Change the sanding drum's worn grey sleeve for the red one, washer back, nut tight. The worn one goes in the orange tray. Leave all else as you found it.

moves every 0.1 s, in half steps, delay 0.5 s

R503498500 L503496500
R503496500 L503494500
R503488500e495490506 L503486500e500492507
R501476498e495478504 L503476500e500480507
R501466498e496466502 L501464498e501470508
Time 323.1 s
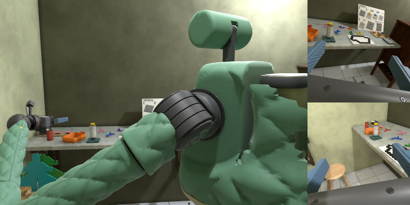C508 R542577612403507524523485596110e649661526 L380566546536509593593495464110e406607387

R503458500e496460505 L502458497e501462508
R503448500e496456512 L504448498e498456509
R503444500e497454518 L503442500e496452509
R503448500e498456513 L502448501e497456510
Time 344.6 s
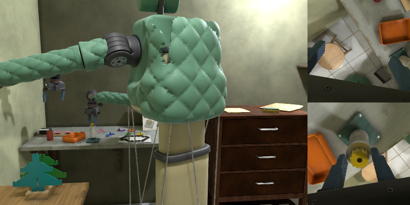C508 R386609688500600500582500443042e512566696 L333558645478595520566500575110e328511509

R503498500500482500500
R503496500500438500500
R503496500500400500500
R503496500500382500500
R503496500500382500500
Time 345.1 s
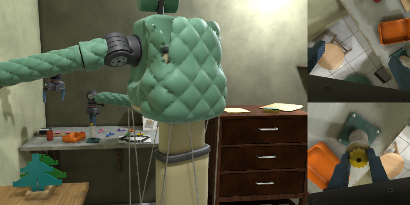C508 R386609688500600499578499437030e512567695 L333558645478595520566500575110e328511509

R503496500500380500500
R503496500500380500500
R503496500502380501500e484458521
R503496500502384501500
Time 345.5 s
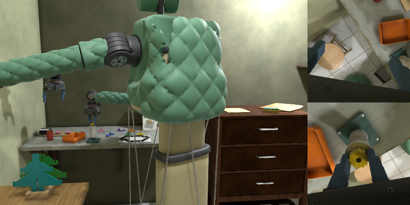C508 R386609688500600499598500481030e512562700 L334558645478595520566500575110e328511509

R504496501500380500500
R504494501500382500500
R504494501499382502500
R503494500499382502500
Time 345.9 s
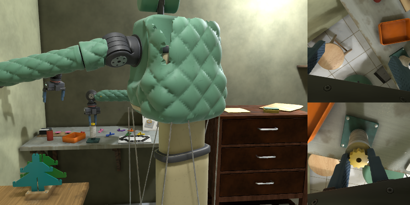C508 R386609688501600500579500562030e511551707 L333558645478595520566500575110e328511509

R504494501500382500500
R503494500500380500500
R504494501500380500500e478472503
R504494501500382500500
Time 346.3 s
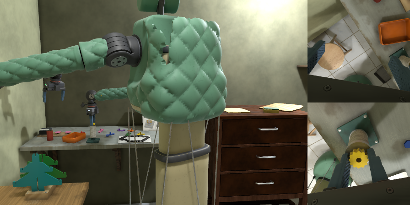C508 R386609688501600500504500600030e510543712 L333558645478595520566500575110e328511509

R504494501498380499500
R503494502498382499500
R503492502500386500500
R503492502500386500500
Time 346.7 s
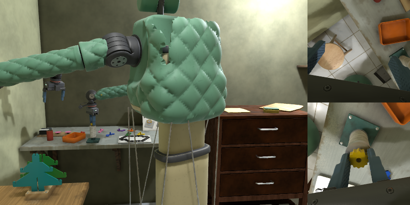C508 R386609688500600500428500569030e509534716 L333558645478595520566500575110e328511509

R503492502500388500500
R503492502500396500500
R503492502500434500500
hold
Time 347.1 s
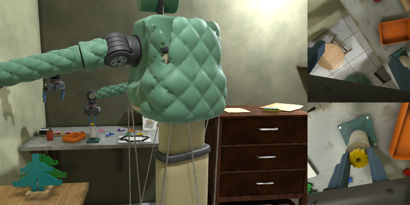C508 R386609688500600500400500491030e507528718 L333558645478595520566500575110e328511509

hold
R503496500
hold
hold
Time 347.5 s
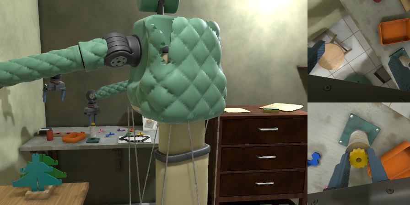C508 R386609688500600500434500425030e506522719 L333558645478595520566500575110e328511509

hold
hold
R503496500500500500512
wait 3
R504496498500520500500
R503496500500562500500
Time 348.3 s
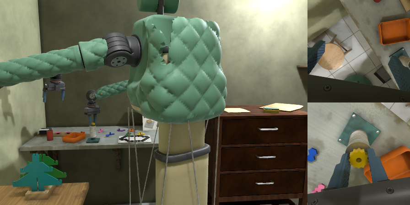C508 R386609688500600499437500422030e505521719 L333558645478595520566500575110e328511509

R504496501500598500500
R504496501501612498500
R503496500501614498500
R501496498502614501500
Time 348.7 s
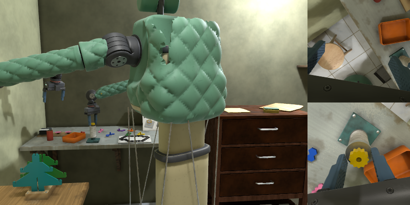C508 R386609688500600499437500422042e505521719 L333558645478595520566500575110e328511509

R503498500502614501500
R503496500500618500500
R503498500500616500500
R503496500502618501500e496544479
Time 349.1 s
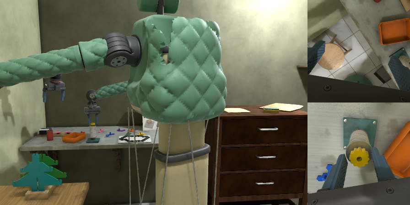C508 R386609688501600500402501482042e506526718 L333558645478595520566500575110e328511509

R504498498502618501500
R502498497500618500500
R503498500500616500500
R503498500500618500500
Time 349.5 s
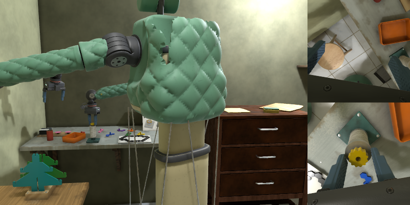C508 R386609688501600500415501553042e508530717 L333558645478595520566500575110e328511509

R503498500501618498500
R501498498501618498500
R501498498502618501500
R504498498502616501500e495550466
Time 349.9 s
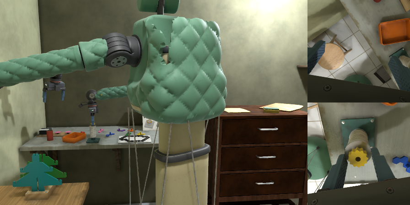C508 R386609688500600500484500599042e510539714 L333558645478595520566500575110e328511509

R504498498500616500500
R503498500501618498500
R503498500501616498500
R502498497500616500500
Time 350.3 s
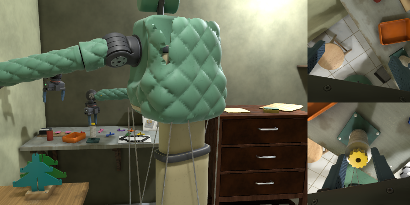C508 R386609689501600499565500576042e511547710 L333558645478595520566500575110e328511509

R503498500502602501480
R503498500503562500500
hold
R503496500500502500500
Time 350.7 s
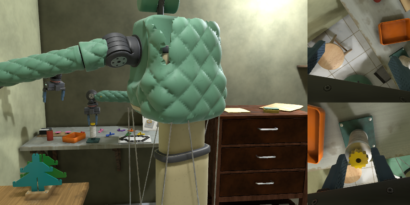C508 R386609689500600499600500501042e512557704 L334558645478595520566500575110e328511509

hold
hold
R503496500500486500500
R503496500500444500500
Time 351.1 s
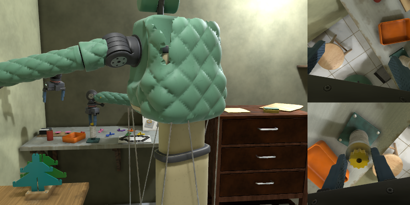C508 R386609688500600500578500438042e512565698 L333558645478595520566500575110e328511509

R503496500500404500500
R503496500500384500500e485456526
R503494500500382500500
R503494500500380500500
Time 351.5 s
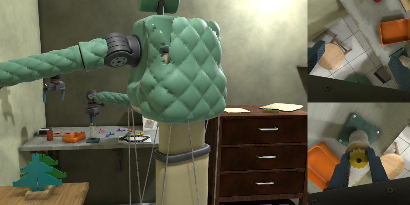C508 R386609688500600500578500438030e512565698 L333558645478595520566500575110e328511509

R503494500500384500500
R503494500500384500500
R504494501500384500500
R504494501500380500500
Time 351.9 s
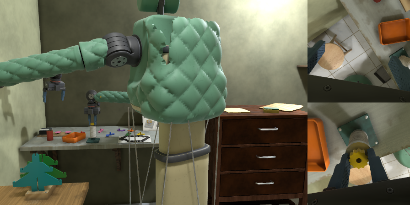C508 R386609688500600500600500501030e512558703 L334558645478595520566500575110e328511509

R504494501500384500500
R504494501500382500500
R504494501500382500500
R504494501500382500500e481470506
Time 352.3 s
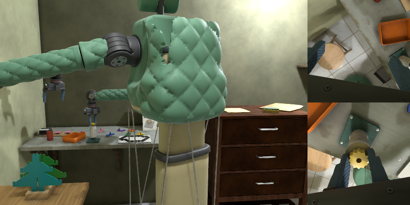C508 R386609688500600500564500576030e511548709 L333558645478595520566500575110e328511509

R504492501500384500500
R504492501500384500500
R504492501500382500500
R503492502500380500500
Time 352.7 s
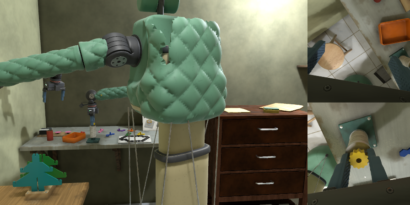C508 R386609688500600500484500599030e510539714 L333558645478595520566500575110e328511509

R503492502500382500500
R503492502500384500500
R503492502501388498500
R503492502500388500500
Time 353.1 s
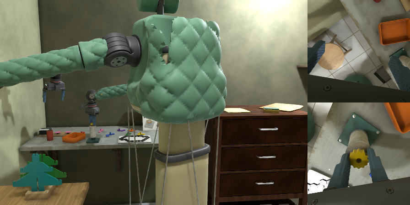C508 R386609688500600500416500554030e508532716 L333558645478595520566500575110e328511509

R503492502500394500500
R503492502501432498500
hold
hold
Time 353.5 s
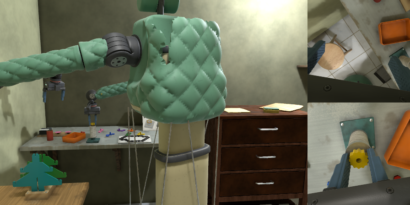C508 R386609688500600500404500472030e507525718 L333558645478595520566500575110e328511509

hold
R503492502502500501512
hold
hold
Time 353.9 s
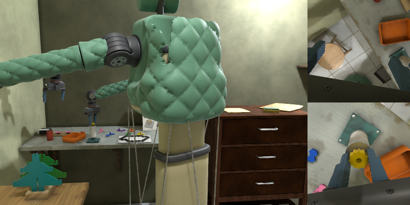C508 R386609688500600499437500422030e505520719 L333558645478595520566500575110e328511509

R503494500501502498500
R503496500501526498500
R501498498500568500500
R503498500500598500500e498538486
R503498500500612500500
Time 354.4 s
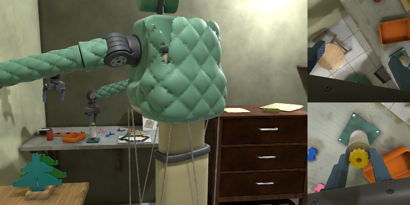C508 R386609688500600500438499422042e505519720 L333558645478595520566500575110e328511509

R503498500500612500500
R503498500502616501500
R504498498502614501500
R504496498500618500500
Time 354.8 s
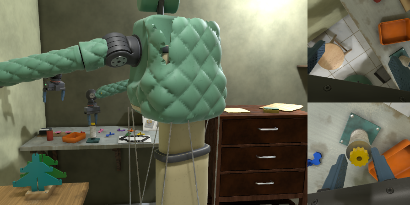C508 R386608688500600500422500438042e505520719 L333558645478595520566500575110e328511509

R504498498500618500500
R501498498500620500500
R501498498500618500500
R503498500502616501500
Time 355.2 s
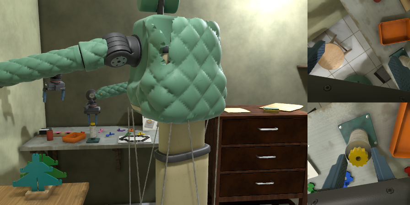C508 R386608689501600500401501514042e507527718 L333558645478595520566500575110e328511509

R503498500503618500500
R503498500500616500500e495546474
R504498498500616500500
R504498498500618500500
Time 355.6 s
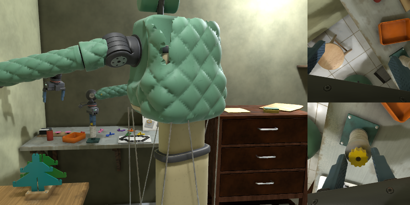C508 R386608688500600499447501585042e509534716 L333558645478595520566500575110e328511509

R503496500501620498500
R503498500501620498500
R503498500503618500500
R503498500502614501500e492550461
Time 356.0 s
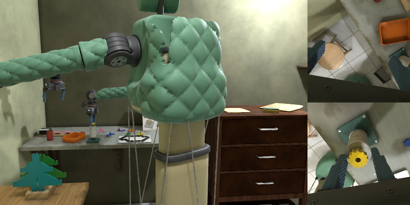C508 R386608688500600500528500596042e510542712 L333558645478595520566500575110e328511509

R501498498502618501500
R502498497500620500500
R504498498500598500480
R503498500500554500500
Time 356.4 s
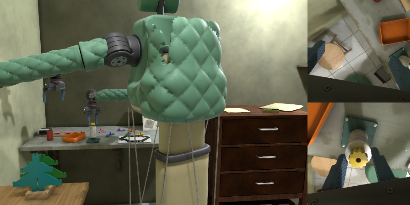C508 R386609688501600499595499531042e512553706 L333558645478595520566500575110e328511509

hold
hold
hold
hold
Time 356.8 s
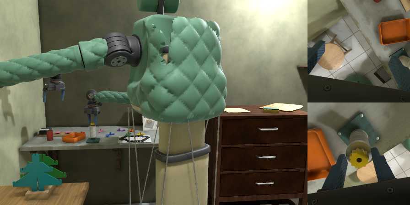C508 R386609688500600499586499449042e513564699 L333558645478595520566500575110e328511509

R503496500502482501500
R503496500502438501500
R503496500500400500500
R503496500500384500500
R503496500502382501500
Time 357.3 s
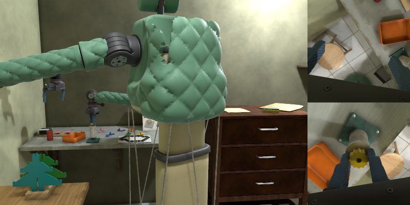C508 R386609688500600499578499437030e512564698 L333558645478595520566500575110e328511509

R503496500502382501500
R503496500500382500500
R503494500500382500500
R503494500499380502500e484462515
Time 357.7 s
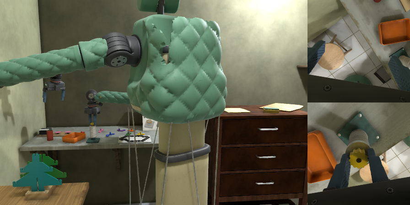C508 R386609688500600499596499472030e512559702 L333558645478595520566500575110e328511509

R504494501499382502500
R504494501500382500500
R504494501500384500500
R504494501499386502490
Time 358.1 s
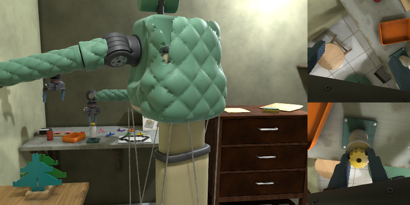C508 R386609688501600500578500562030e511546710 L333558645478595520566500575110e328511509

R504494501499382502500
R504494501500384500500
R504494501500384500500
R504494501498384499500
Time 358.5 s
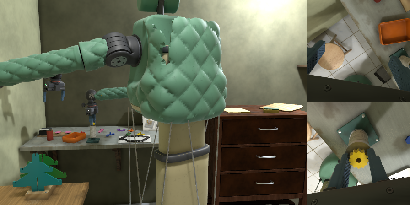C508 R386609688501600500513500599030e510540713 L333558645478595520566500575110e328511509

R503492502500382500500
R503492502500384500500e478480499
R503492502500386500500
R503492502500388500500
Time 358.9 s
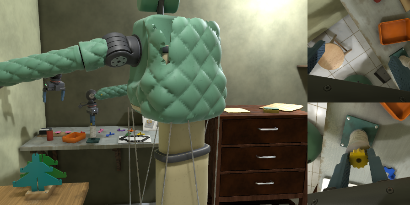C508 R386609688500600500434500575030e508532716 L333558645478595520566500575110e328511509

R503492502500388500500
R503492502500400500500
R503492502501438498500
hold
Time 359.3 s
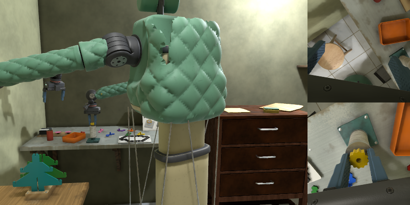C508 R386609688500600500400500500030e507526718 L333558645478595520566500575110e328511509

hold
R503496500500500500500
hold
hold
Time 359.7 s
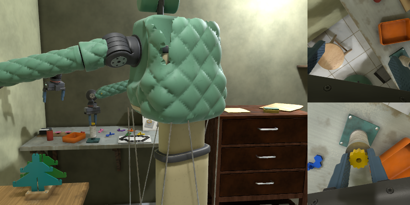C508 R386609688500600499434500425030e505520719 L333558645478595520566500575110e328511509

hold
hold
R503496500500500500512
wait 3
R503496500500520500500
R503494500501562498500
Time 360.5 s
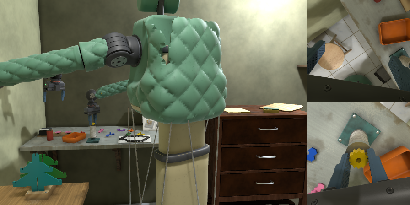C508 R386609688500600499438500422030e505520719 L333558645478595520566500575110e328511509

R502494501501594498500
R503496500502606501500
R504498501502612501500
R503498500500614500500
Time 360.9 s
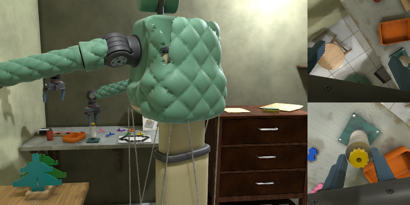C508 R386608688500600499437500423042e505520719 L333558645478595520566500575110e328511509

R503498500500612500500
R504498498500614500500
R503496500502618501500
R503498500502614501500
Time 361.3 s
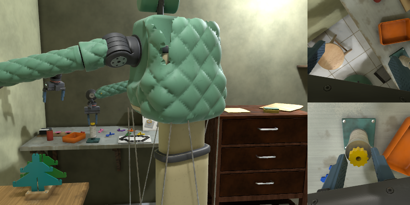C508 R386608688500600500402500479042e506523719 L333558645478595520566500575110e328511509

R501498498500618500500
R504498498500618500500e495546476
R504498498500618500500
R504498498500616500500
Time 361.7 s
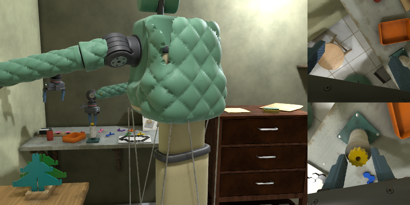C508 R386608689500600499419501558042e508529717 L333558645478595520566500575110e328511509

R503498500501616498500
R501498498501616498500
R501498498503620500500
R503496500502620501500
